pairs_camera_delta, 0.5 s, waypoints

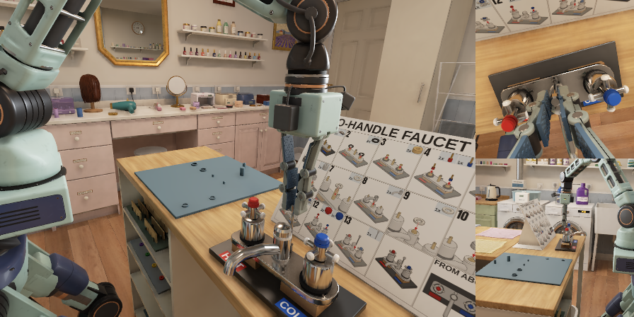R 99 71 467, -2 95 31, 64 25 -73, 13. Base. Camera 362, 3 -95 -31

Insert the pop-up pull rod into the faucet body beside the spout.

position x=+0 y=+4 z=+1 grip=-5 | base forward=+0 left=+0 turn_left=+0.0
